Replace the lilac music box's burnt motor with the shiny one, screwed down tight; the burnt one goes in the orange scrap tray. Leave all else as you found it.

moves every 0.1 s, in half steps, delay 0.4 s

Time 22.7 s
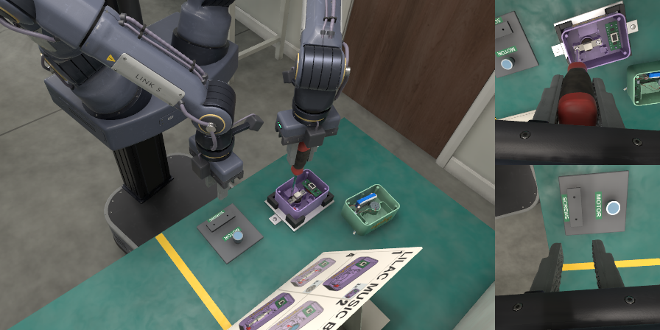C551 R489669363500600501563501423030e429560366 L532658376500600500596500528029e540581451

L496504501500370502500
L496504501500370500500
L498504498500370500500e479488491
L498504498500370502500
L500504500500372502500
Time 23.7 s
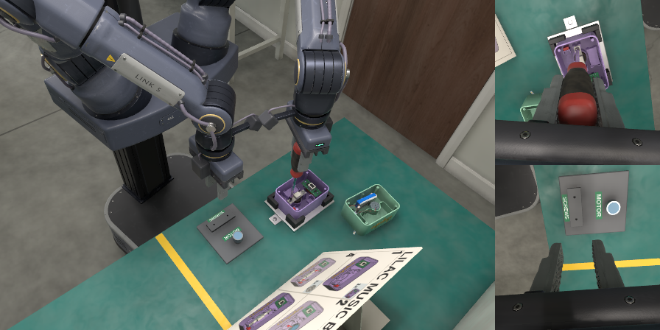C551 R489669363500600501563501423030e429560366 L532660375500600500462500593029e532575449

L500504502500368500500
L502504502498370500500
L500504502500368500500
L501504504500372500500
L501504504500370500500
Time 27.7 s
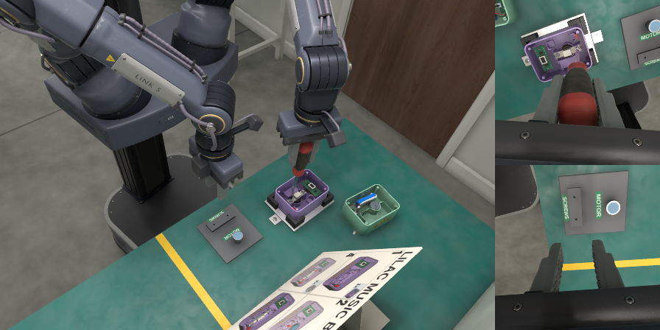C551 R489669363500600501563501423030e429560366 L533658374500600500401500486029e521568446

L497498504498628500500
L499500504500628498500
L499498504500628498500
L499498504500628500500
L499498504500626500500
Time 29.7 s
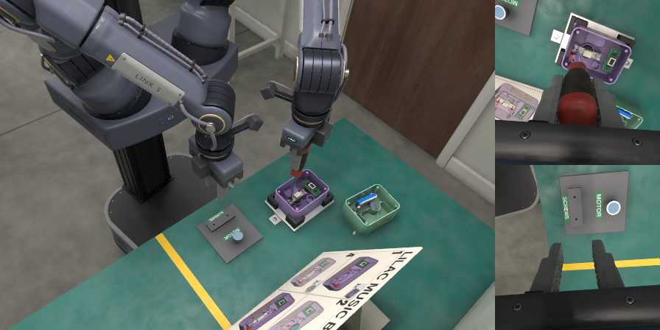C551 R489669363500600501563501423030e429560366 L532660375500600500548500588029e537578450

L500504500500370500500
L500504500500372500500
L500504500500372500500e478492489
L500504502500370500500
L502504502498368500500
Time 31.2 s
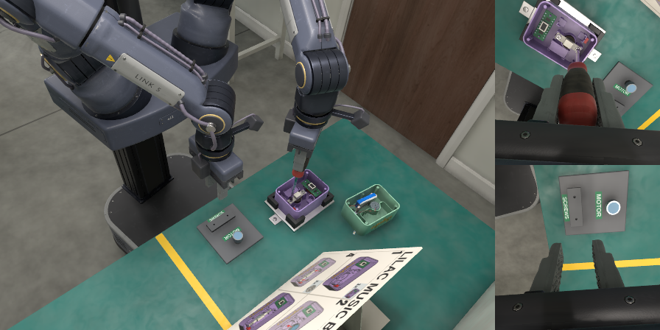C551 R489669363500600501563501423030e429560366 L533660375499600500473500404029e515566443

L497504504500370500500
L497504504500370500500
L496504502500372500500
L496504502502380500500
L496504502500422500500
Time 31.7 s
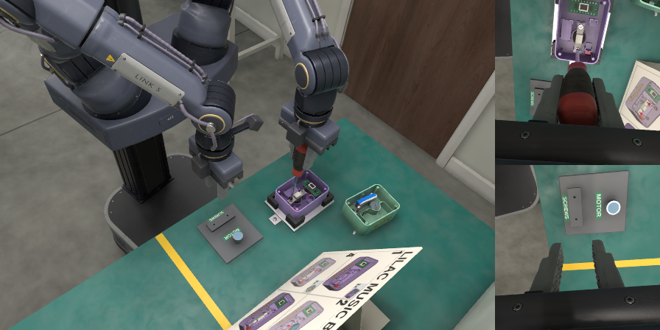C551 R489669363500600501563501423030e429560366 L533660375500600500576500435029e505565440

L496504502500464500500
hold
hold
L500494502500508502500
L500486502500522502500
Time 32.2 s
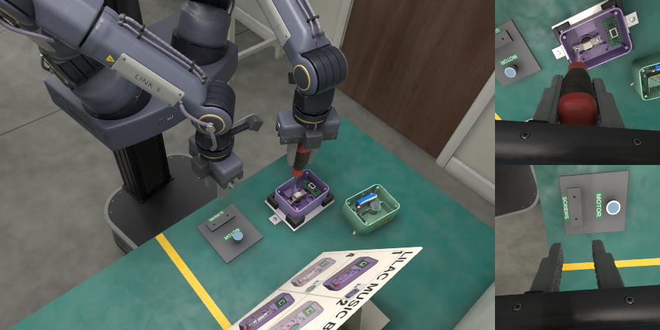C551 R489669363500600501563501423030e429560366 L532660375500600500598500518029e496566436

L500484502500560500500
L500488502498600500500
L501494504498620500500
L502498502498626500500
L502500502500628500500
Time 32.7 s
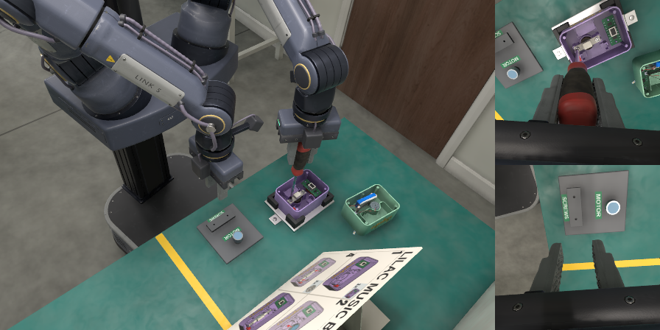C551 R489669363500600501563501423030e429560366 L532658375500600500600500508029e496565436

L500498500500626500500
L500496500500626500500
L500498500498628500500
L500498502498626500500
L498498502500628500500
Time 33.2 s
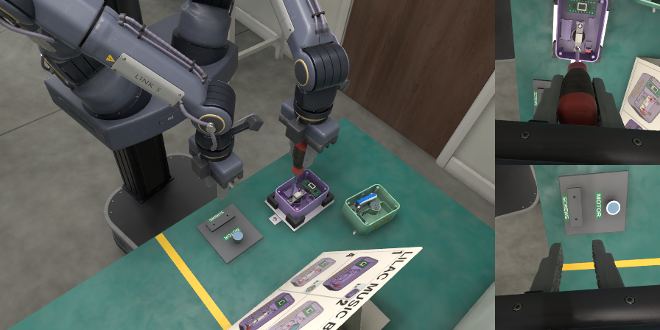C551 R489669363500600501563501423030e429560366 L533658375500600500564500423029e505564440

L498498500500628500500
L498500500500628500500
L498500502500626500500
L498498502500628500500
L498498502500626500500
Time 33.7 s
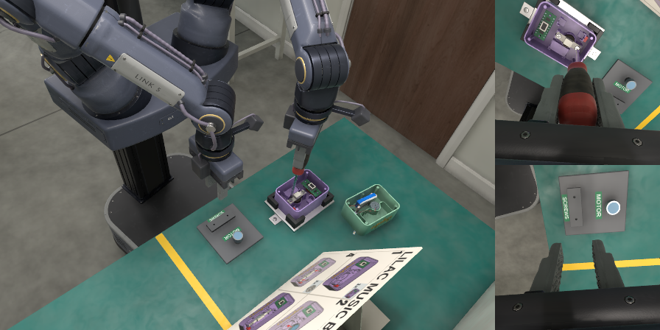C551 R489669363500600501563501423030e429560366 L533657375500600500460500408029e514565444

L496498502498628500500
L496498502498626500500
L498498502498630500500e535520510
L499498504500628500500
L499500504500628498500
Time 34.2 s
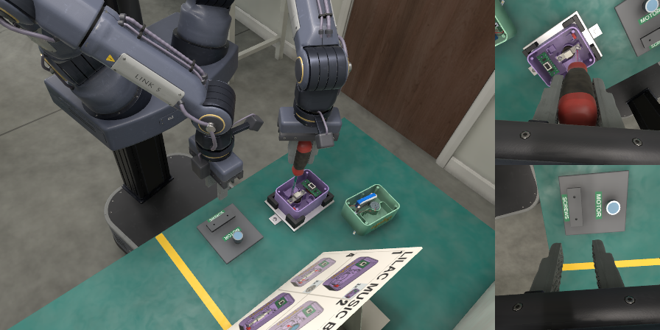C551 R489669363500600501563501423030e429560366 L532658375500600500400500508029e522568446

L499500504498624498500
L499500504500628500500
L499498504500628500500
L498498502500626500500
L499498504498626500500
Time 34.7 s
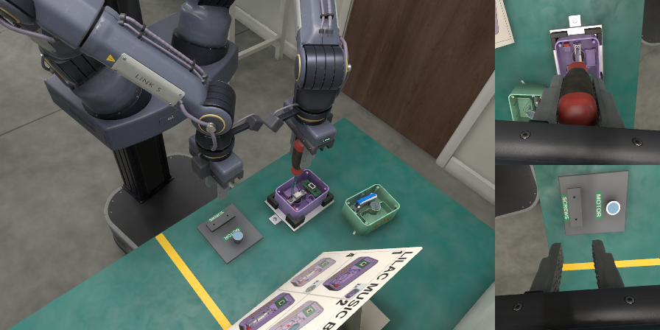C551 R489669363500600501563501423030e429560366 L532658375500600500463500593029e530572449

L501498504500628500500
L501498504500628500500e527530505
L500500502500620500500
L501510504500570500500
L498514502500516500500
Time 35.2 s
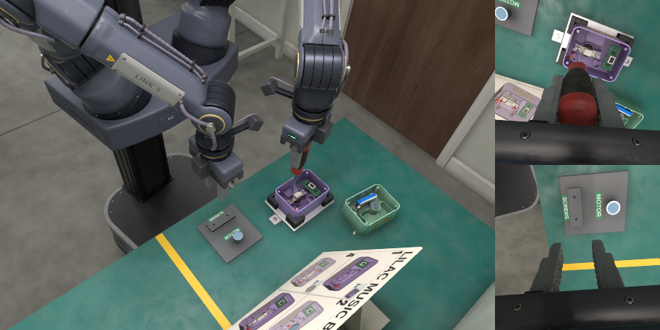C551 R489669363500600501563501423030e429560366 L532658375500600500560500580029e536577451

L498510502500448500500
L498504502500400500500
L496504501500376500500
L498504500500372500500
L498504500500370500500
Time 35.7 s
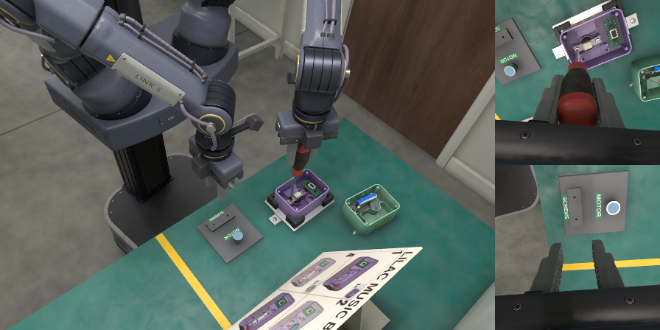C551 R489669363500600501563501423030e429560366 L532660375500600500598500522029e541582451

L498504500500372500500
L498504500500368500500
L498504500500370500500
L500504500500370500500e479488491
L500504500500372500500
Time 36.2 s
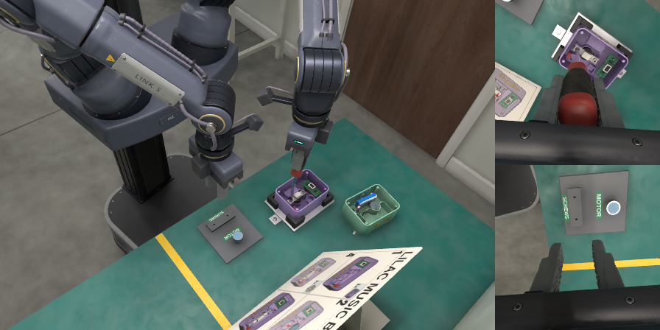C551 R489669363500600501563501423030e429560366 L532659375500600500539500592029e535577450

L500504502500370500500
L500504502500370500500
L500504502500370500500
L500504502500370500500
L500504502500370500500
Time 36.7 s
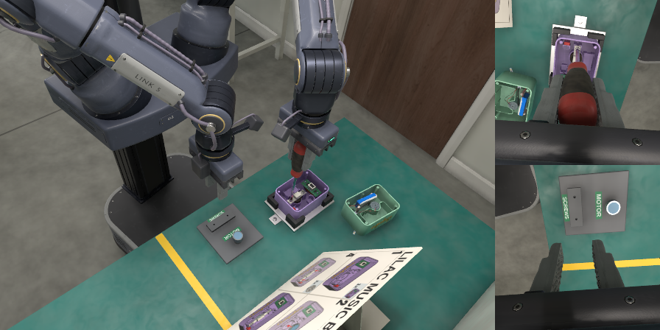C551 R489669363500600501563501423030e429560366 L532659375500600500425500567029e529572448

L501504504500368500500
L501504504500372500500
L501504504500372500500
L501504504500368500500
L499504504500372500500
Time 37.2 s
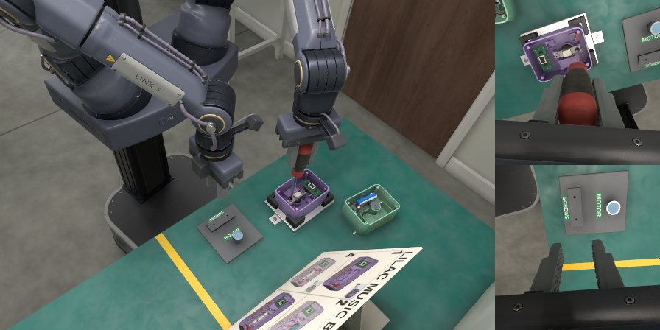C551 R489669363500600501563501423030e429560366 L533659375500600500408500461029e521568445

L499504504500372500500
L499504504500368500500
L499504504500370500500
L497504504500370500500
L497504504500370500500
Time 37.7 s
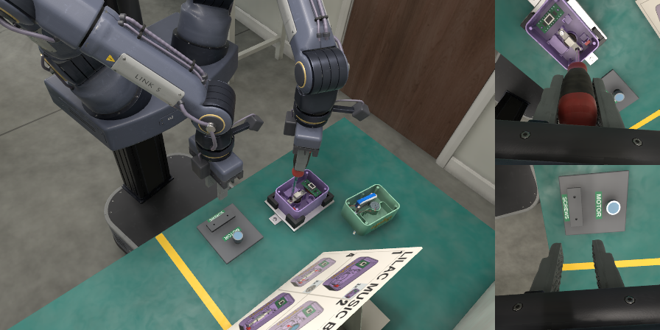C551 R489669363500600501563501423030e429560366 L533659375500600500495500400029e512566442

L496504502500372500500
L496504502500372500500
L496504502500378500500
L496504502500420500500
hold
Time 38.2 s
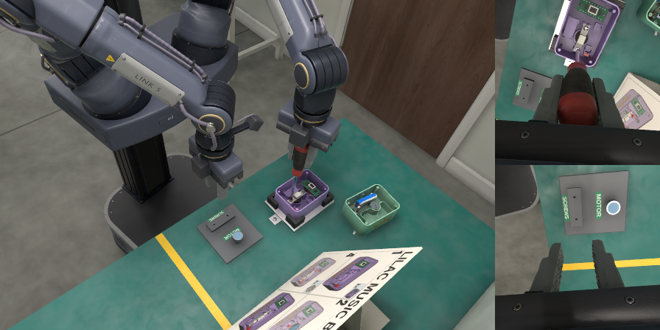C551 R489669363500600501563501423030e429560366 L533659375500600500588500452029e503565439

hold
hold
L500494502500506500500
L500486502500520500500
L500484502500560500500
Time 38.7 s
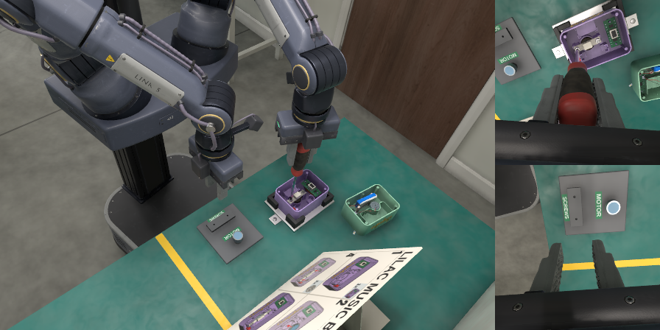C551 R489669363500600501563501423030e429560366 L532659375500600500598500519029e495566435

L501490504500600500500
L501496504500622502500e547494520
L502496502498628502500
L502498500498626500500
L500498500498626500500
L498498502500628500500
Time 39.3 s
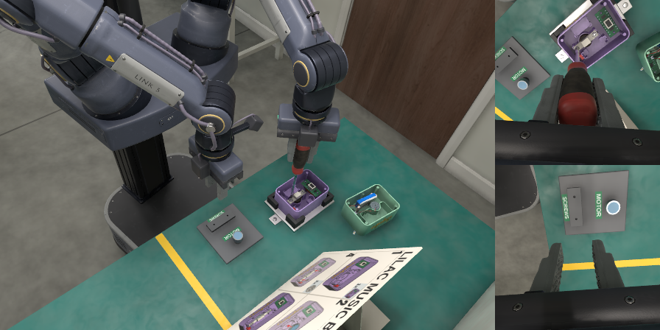C551 R489669363500600501563501423030e429560366 L532657375500600500598500481029e498565438

L500498502500628500500
L500498500500626500500
L500498500500626500500
L500498500498626500500
L498498502498626500500
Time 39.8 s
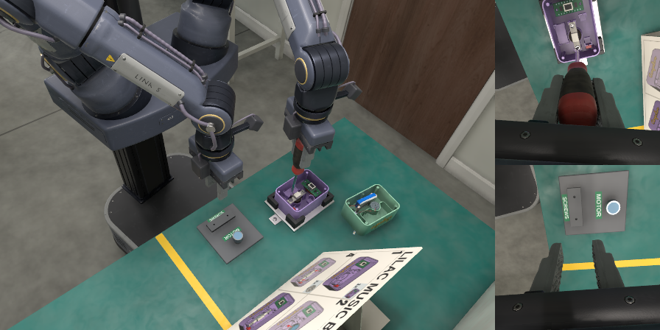C551 R489669363500600501563501423030e429560366 L533657375500600500525500403029e509564442

L498498502500628500500
L496500502500628500500
L498500500500626500500
L496500502500628500500
L496498502498626500500
